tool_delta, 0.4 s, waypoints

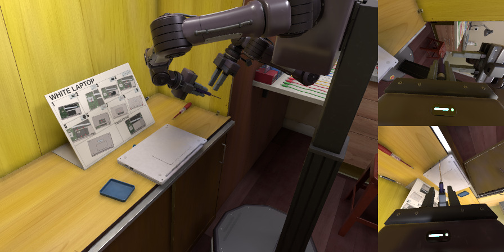R 126 491 1089, -45 88 -16, 41 4 -91, 32. L 82 511 1069, 80 47 37, 44 -88 16, 15. Base. Camera 1501, 3 54 84, 100 -5 0

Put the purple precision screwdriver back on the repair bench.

R501501534500500500500 L499499500500500500485 B500500500
